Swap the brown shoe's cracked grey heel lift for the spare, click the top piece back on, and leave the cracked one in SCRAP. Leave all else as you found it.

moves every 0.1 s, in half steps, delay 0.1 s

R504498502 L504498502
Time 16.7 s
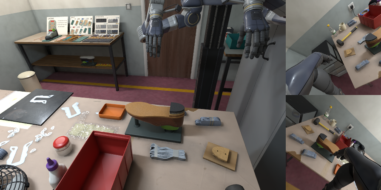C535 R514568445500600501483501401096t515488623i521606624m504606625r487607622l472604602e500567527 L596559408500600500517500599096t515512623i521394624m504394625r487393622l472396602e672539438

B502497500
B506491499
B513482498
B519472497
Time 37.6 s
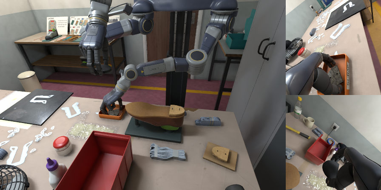C535 R460558383499600500476500403050t514515624i524578625m507582626r490543556l478542551e432550463 L452636418500600500595500530061t515492625i524415625m506416626r490458557l478458552e556576425

Ll501502504
Lr500500504l500500503
Rt503521496 Lr500500502l500500502
Lr500500502l500500502
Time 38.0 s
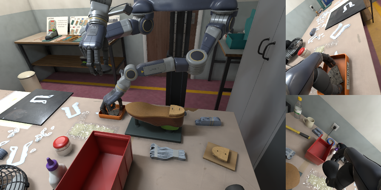C535 R460558383499600500476500403050t514515624i524578625m506582626r490543556l478542551e432550463 L452636418500600500595500530061t515492625i524415625m506416626r490459564l478460558e556576425

L501484502r500500502
L501466502
L504442502r500500501
L504428502500498500500t500503500i500497500m500496500e501466484
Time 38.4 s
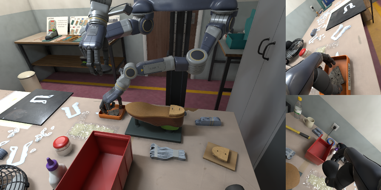C535 R460558383499600500476500403050t516515624i524578625m506581625r490543556l478542551e432550463 L452632418499600500595501530061t515492625i524415625m506416626r490459566l478461559e556575424

L504416502500486500500e492456486
L504412502500472500500e489456491
L510408497500466500500e491456491
L521412492500464500500e495456489
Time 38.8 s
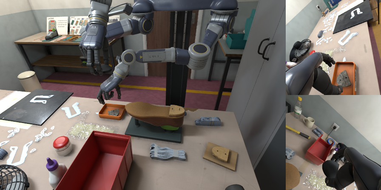C535 R460558383499600500476500403050t516515624i524578625m506581625r490543556l478542551e432550464 L452615418499600500592501540067t515494625i524412625m506412626r490460566l478461559e556567421

L534432483499466498500
L544456476499466498500
L558472468502466499500
L570482460502466499500
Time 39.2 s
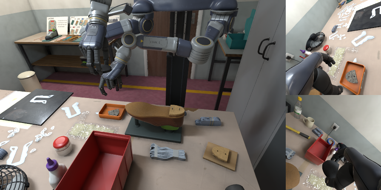C535 R460558383499600500476500403050t516515624i524578625m506581625r490543556l478542551e432550463 L460600413499600499575501566067t515494625i524412625m506412626r490460566l478461559e559560416

L579486456500464500500e546496472
L582486453500464500500
L582484453499464498500
L582486453500464497500
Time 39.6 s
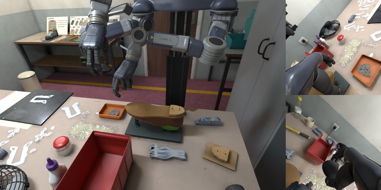C535 R460558383499600500476500403050t516515624i524578625m506581625r490543556l478542551e432550463 L477596403499600499555501584067t515494625i524412625m506412626r490460566l478461559e570559410

L582486453502466499500e548496481
L582486453502466499500e549494482
L582484453499464498500e542498487
L582484453499464498500e543498489
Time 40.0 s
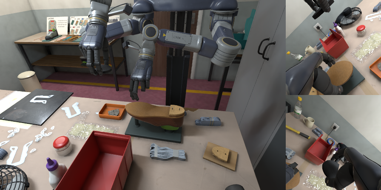C535 R460558383499600500476500403050t516515624i524578625m506581625r490543556l478542551e432550464 L492594394499600500534500594067t515494625i524412625m506412626r490460566l478461559e579559407

L582486453502464499500e546496489
Rt500521496 L582484453502464499500e543496491
L582484453500464500500e540498494
L581486455500466500500e543494494
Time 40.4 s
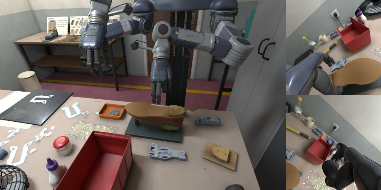C535 R460558383499600500476500403050t516515624i524578625m506581625r490543556l478542551e432550464 L510590383500600500507500600067t515494625i524412625m506412626r490460566l478461559e589559405

L578488454499466498500
L575490456499464498500
L568500461500464500500
L563510465500464500500
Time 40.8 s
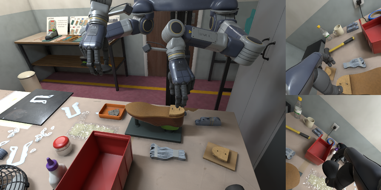C535 R460558383499600500476500403050t515515624i524578625m506581625r490543556l478542551e432550464 L527588372500600499480500598067t515494625i524412625m506412626r490460566l478461559e597558404

L566526462500464500500e526510501
L571540459500466500500
L571554462500466500500
L563564465500464500500
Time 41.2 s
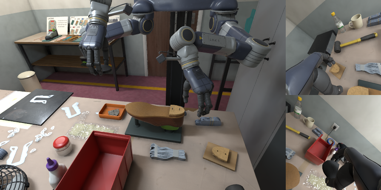C535 R460558383499600500476500403050t515515624i524578625m506581625r490543556l478542551e432551464 L541593363499600500454500589067t515494625i524412625m506412626r490460566l478461559e604561404

L558568468499464498500
L555570470499464498500e506526508
L552570470500464500500
L552566470500466500500
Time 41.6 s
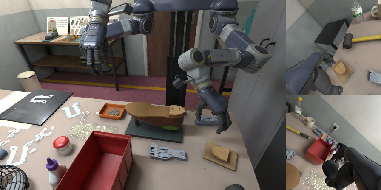C535 R460558383499600500476500403050t515515624i524578625m506581625r490543556l478542551e432550464 L556610355500600500429500571067t515494625i524412625m506412626r490460566l478461559e607570407

L547558476500470500500
L536548482500474500500
L522538489498484501500
L512530496
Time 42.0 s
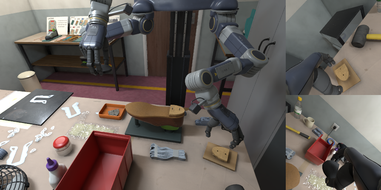C535 R460558383499600500476500403050t515515624i524578625m506581625r490543556l478542551e432550464 L564622350500600501417499555067t515494625i524412625m506412626r490460566l478461559e606573408

L506516501499500498500
hold
L501500502
hold
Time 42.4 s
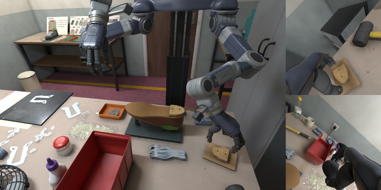C535 R460558383499600500476500403050t515515624i524578625m506581625r490543556l478542551e432550464 L565626349500600500415500553067t515494625i524412625m506412626r490460566l478461559e606575409

L501500502t500497500i500503500m500503500
L500506497t500495500
L499516496500498500500t500498500
L498526494t500494500i500503500m500503499r500500499
L500530493t500501500i500501500m500500499r500501500e487502499
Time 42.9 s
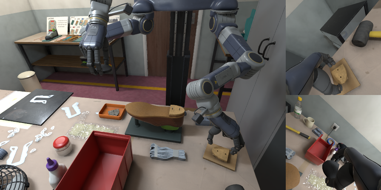C535 R460558383499600500476500403050t515515624i524578625m506581625r490543556l478542551e432550464 L565628348500600500415500553061t515491625i524415625m506414626r490460566l478461559e605576409

L502526499i500499500m500499500r500500501
L501520502r500500501
L502512503i500499500
hold
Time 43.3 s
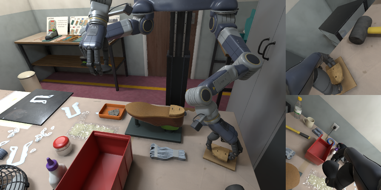C535 R460558383499600500476500403050t515515624i524578625m506581625r490543556l478542551e432550464 L565634347500600500415500552062t515491625i524415625m506414625r490460566l478461559e603577410

hold
Lt500496500i500504500m500504500
Lt500488500i500512500m500512500
Li500512500m500512500
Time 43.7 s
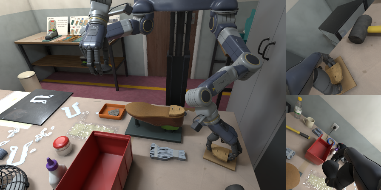C535 R460558383499600500476500403050t515515624i524578625m506581625r490543556l478542551e432550464 L565635347500600500415500552058t515490625i524417625m506416625r490460566l478461559e604577410

Lt500501500i500501500m500505500
Lt501492499i499501499m500501499r500500499
L501500502t502483498i499504499m500504498r500500497l501500497
Lt502477497i499508499m500507498
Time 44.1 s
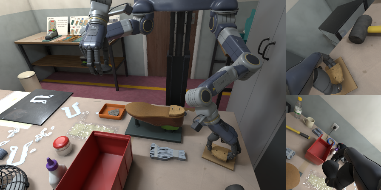C535 R460558383499600500476500403050t515515624i524578625m506581625r490543556l478542551e432550464 L565635347500600500415500553052t515487624i524420625m506420625r490460565l479461559e604577410

Lt501480497i499510499m500509498r500500497
Lt501479497i499512499m499511498r500500497l500500498
Lr500500497l500500498
Lr500500497l500499498
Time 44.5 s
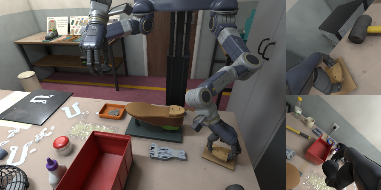C535 R460558383499600500476500403050t515515624i524578625m506581625r490543556l478542551e432550464 L565635347500600500415500553051t515486625i524420625m506420625r490460561l479460555e603577410

L501496502
L501484502t501479496r500499497l500499498
L501468502
L499454506501502502500
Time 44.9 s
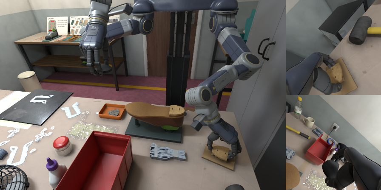C535 R460558383499600500476500403050t515515624i524578625m506581625r490543556l478542551e432550464 L565633347500600500415500553051t515486625i524420625m506420625r490459559l479459553e604577410

L496448508501508502500r499499498l500499498
L494458509498520501500
L494474512499530498500
L491480511500534500500r500498499e527490500
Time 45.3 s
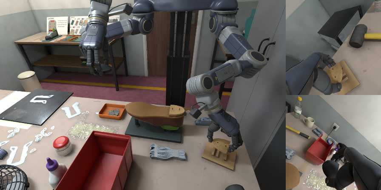C535 R460558383499600500476500403050t515515624i524578625m506581625r490543556l478542551e432550464 L563623349500600500423500564051t515486624i524420625m506420625r490458556l478458551e608574409

L489478513500536500500e530488501
L489476513500536500500e528490502
L488476514500534500500
L488476514500534500500
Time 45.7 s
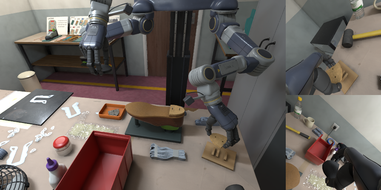C535 R460558383499600500476500403050t515515624i524578625m506581625r490543556l478542551e432550464 L560618351500600500443500582051t515486624i524420625m506420625r490457556l478458551e615572409

L488478514500534500500
L486476515501536502500
L484474516501536502500
L487474517500534500500e523486501
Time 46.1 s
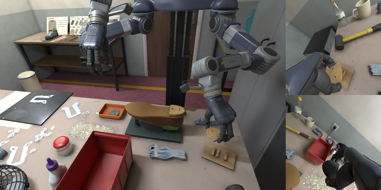C535 R460558383499600500476500403050t515515624i524578625m506581625r490543556l478542551e432550464 L557614353500600500464500593051t515486624i524420625m506420625r490457556l478458551e619571410

L486474518500534500500t500479497e520484500
L486478515500536500500e520490503
L489480513500536500500e521492505
L489482513500534500500
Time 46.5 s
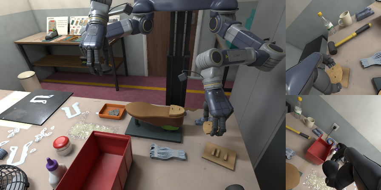C535 R460558383499600500476500403050t515515624i524578625m506581625r490543556l478542551e432550464 L553608357501600500494500600051t514487624i523421625m506420625r490457556l478458551e625568411

L488482514498534501500
L486482515500536503500
L488482514501534502500
L486480515500534500500
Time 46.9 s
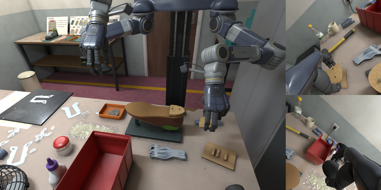C535 R460558383499600500476500403050t515515624i524578625m506581625r490543556l478542551e432550464 L550605359500600500520500598051t514487624i523421625m506420625r490457556l478458551e629568412

L486480518500536500500e511488502
L486478518500536500500e510484500
L486480515500534500500
Rt502521496 L486480515500534500500
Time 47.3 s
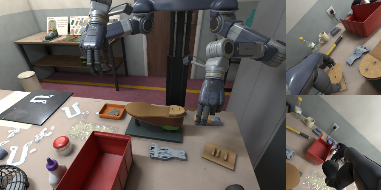C535 R460558383499600500476500403050t515515624i524578625m506581625r490543556l478542551e432550464 L547601362501600500543500590051t514487624i523421625m506420625r490457556l478458551e631566413

L486480515500534500500
L484480516498536501500
L484480516498536501500
L486480518501534502500
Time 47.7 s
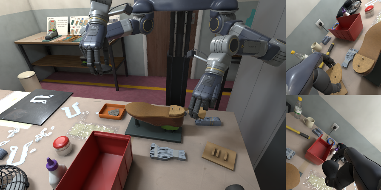C535 R460558383499600500476500403050t516515624i524578625m506581625r490543556l478542551e432550464 L544597365501600499565501576051t514487624i523421625m506420625r490457556l478458551e632565413

L484480516501534502500e497488495
L486482515500536500500
L488484514500536500500t502478497
L488488514500534500500
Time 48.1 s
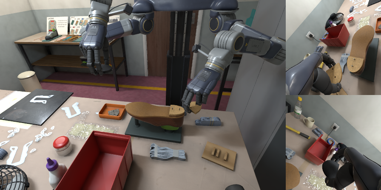C535 R460558383499600500476500403050t516515624i524578625m506581625r490543556l478542551e432550464 L540592368500600499585501553051t514487624i523421625m506420625r490457556l478458551e631563412

L489492515500534500500
L487494517500534500500
L483496517500536500500
L481502521500536500500
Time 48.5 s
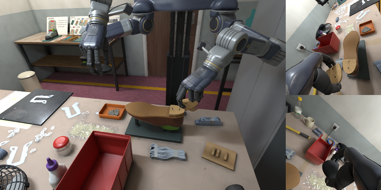C535 R460558383499600500476500403050t516515624i524578625m506581625r490543556l478542551e432550464 L536591371500600499596500528051t514487625i523421625m506420625r490457556l478458551e628564411

L481506521500534500500
L481510518500534500500e477500492
L481512518500536500500
L484512519500534500500
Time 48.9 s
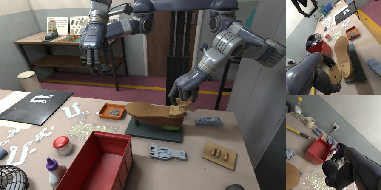C535 R460558383499600500476500403050t516515624i524578625m506581625r490543556l478542551e432550464 L532593375500600499600500505051t514487625i523421625m506420625r490457556l478458551e624564409

Rt500521496m501488497 L486514518500534500500
L489510513500532500500
L493508510500526500500
L496514508500516500500
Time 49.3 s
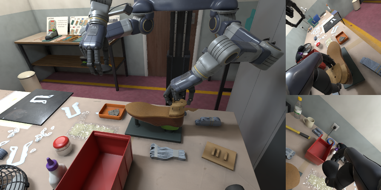C535 R460558383499600500476500403050t515515624i524578625m507581625r490543556l478542551e432550464 L529596378500600499598500478051t514487625i523421625m506420625r490457556l478458551e617566408

L496520508
L497516507t503478496
L500508503
L501502502
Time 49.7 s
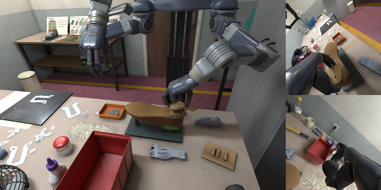C535 R460558383499600500476500403050t515515624i524578625m507581625r490543556l478542551e432550464 L528599379500600499597500476051t515487625i524421625m506420625r490457556l478458551e616568408

hold
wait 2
L501500502
L501504502
L501508502
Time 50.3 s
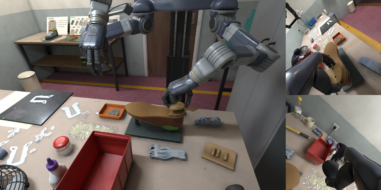C535 R460558383499600500476500403050t515515624i524578625m507581625r490543556l478542551e432550464 L528600379500600499597500476051t515486624i524420626m506420625r490457556l478458551e616568408

L503510500
L503508500
L501508502
L502508503t501479496
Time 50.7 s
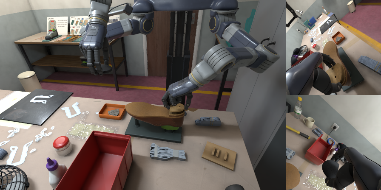C535 R460558383499600500476500403050t515515624i524578625m507581625r490543556l478542551e432550464 L528602378500600499597500476051t515486624i524420626m506420625r490457556l478458551e616569408

L502506503
L502506503e500494497
L501506502e499496498
Rt502521496m499488497 L501504502
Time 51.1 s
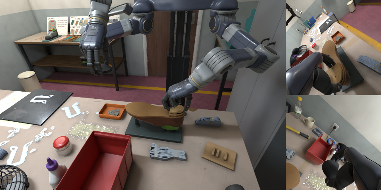C535 R460558383499600500476500403050t515515624i524578625m507581625r490543556l478542551e432550464 L528604378500600499597500476051t515487624i524420626m506420625r490457556l478458551e617569409

hold
hold
hold
Lt500489499i500506499m500505499
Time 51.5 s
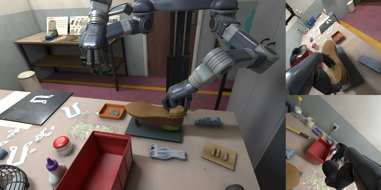C535 R460558383499600500476500403050t516515624i524578625m506581625r490543556l478542551e432550464 L528604378500600499597500476051t515487624i523420626m506420625r490457556l478458551e617570409

R504500502 L501496502t500501500i500501500m500501500
R514506502499500498500 L501486502t500501500i500498500m500499500
R530512501 L502474503t500502500i500497500m500497500
R549522499 L502464503t500503500i500496500m500496500
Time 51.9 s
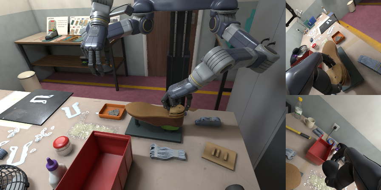C535 R463560383500600500476500403050t516515624i524578625m506581625r490543556l478542551e433552463 L528602378500600499597500476056t515489624i524418625m506419625r490457556l478458551e617568408

R563532499 L507458500t500506500i500494500m500493500r500501502l500501501
R578540499499498498500e517514476 L528458487t500505500m500495500r500503503l500500503
R586544497 L553462472t500502500r500501505l500501504
R592546498 L575472461r500501503l501503504e532480504
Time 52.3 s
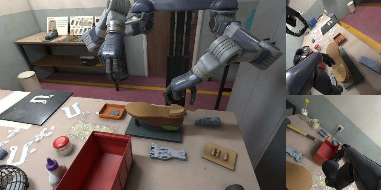C535 R476567382501600499476499403050t516515624i524578625m506581625r490543556l478542551e435554459 L532594376500600499597500476066t515494624i524413626m506413625r490459558l478459553e617565408

R592546498499498498500 L586482456r500499504l501502505e533482506
R589546498 L585488457r500500504e529486506
R589546498500498497500 L574490462
R588546499t500521496 L553492472502500499500r500500502l500500502
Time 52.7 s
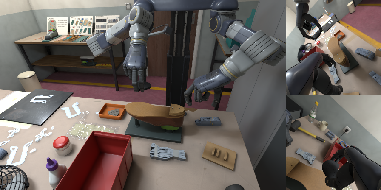C535 R499579380502600499478499403050t516515624i524578625m506581625r490543556l478542551e444559449 L551590365499600499597500476066t515494624i524413625m506413625r490459564l479461558e626562409

R588548499499500498500 L534492483
R586548497e549516462 L517494493r500501501
R585546498499498498500e552516466 Lr500501501
R576544500e545518473
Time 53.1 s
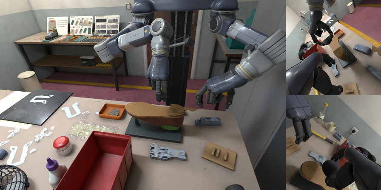C535 R516588379502600499478499403050t516515624i524578625m506581625r490543556l478542551e453562442 L556589363500600500597500476066t515494624i524413625m506413625r490459565l478461560e627561409

R562542500498498497500e538516480 L500500503
R537536500
R514528502
R502516503
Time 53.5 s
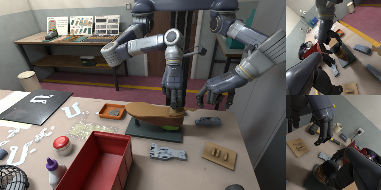C535 R527597379504600498479499402050t516515624i524578625m506581625r490543556l478542551e461566438 L556589363500600500597500476066t515494624i524413625m506413625r490460566l478461560e627561409

R500506503
hold
R500500503
hold
hold
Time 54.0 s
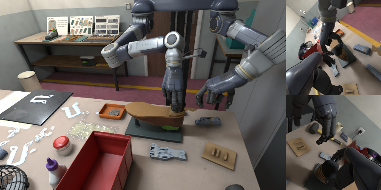C535 R528599379504600498479499402050t516515624i524578625m506581625r490543556l478542551e461567438 L556589363500600500597500476066t515494624i524413625m506413625r490460566l478461560e627561409

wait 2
R497498502 L498498504
L496500505
R497498502
hold
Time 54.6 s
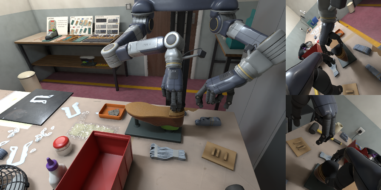C535 R527599379504600498479499402050t516515624i524578625m506581625r490543556l478542551e461567438 L556589363500600500597500476066t515494624i524413625m506413625r490460566l478461560e627561409

L500498503
hold
R500502503
R500506503
R500508503502500499500
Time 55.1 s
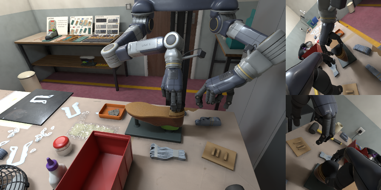C535 R527599379504600498479499402050t516515624i524578625m506581625r490543556l478542551e460568438 L556589363500600500597500476066t515494624i524413625m506413625r490460566l478461560e627561409

R497508502
R497508502
R500508503t499521496
R500506503
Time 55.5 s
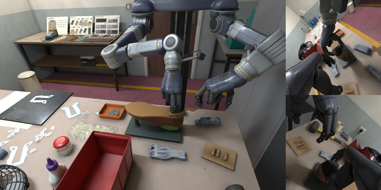C535 R527602379505600499479500402050t516515624i524578625m506581625r490543556l478542551e460569439 L556589363500600500597500476066t515494624i524413625m506413625r490460566l478461560e627561409

hold
R500500503
hold
hold
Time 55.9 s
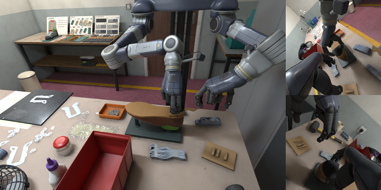C535 R527602379505600499479499402050t514515624i524578625m506582625r490543556l478542551e460569439 L556589363500600500597500476066t515494624i524413625m506413625r490460566l478461560e627561409

Rt501514498i499494499m500492498
Rt500503500i500499500m500498500 L500498503
Rt500499500i500501500m500501500
Rt500498500i500502500m500502500
Rt500497500i500503500m500503500
